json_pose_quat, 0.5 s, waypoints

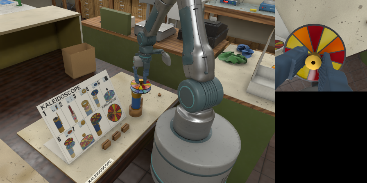R 427 -145 224, 0 1 -100, -54 -84 -1, 25. Camera -224 640 849, 54 -62 -57, -73 -68 5
{"arm": {"position": [0.427, -0.145, 0.224], "rotation": [0.003, -0.960, 0.279, 0.001], "gripper": 0.025}}

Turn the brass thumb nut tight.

{"arm": {"rotation": [0.004, -0.960, 0.279, 0.002], "gripper": 0.020}}
